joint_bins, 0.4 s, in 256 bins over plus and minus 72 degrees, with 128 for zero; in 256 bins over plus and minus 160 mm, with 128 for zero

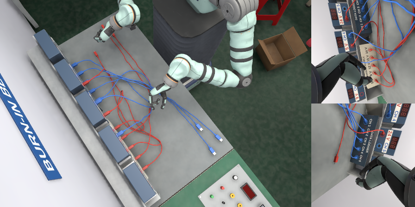R joints 36 16 -46 112 21 -127 45, 480 -112 140, 35 -71 -62, 89 46 -3, 3, tips 13 28 103, 14 50 103, 6 37 61. L joints 9 42 -13 132 28 -93 18, 455 330 149, 39 64 -67, -87 48 -4, 14, tips 13 -21 105, 13 -58 105, 6 -37 62. Torso joints 279. Base. Camera 607 510 1094, -16 -20 -97, -81 58 1

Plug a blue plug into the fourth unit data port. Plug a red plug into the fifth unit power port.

134 112 133 94 117 127 144 36 127 121 131 127 135 130 128 128 128 107 133 150 125 126 135 137 43 128 128 128 128 128 128 128 128 128 128 128 128 128
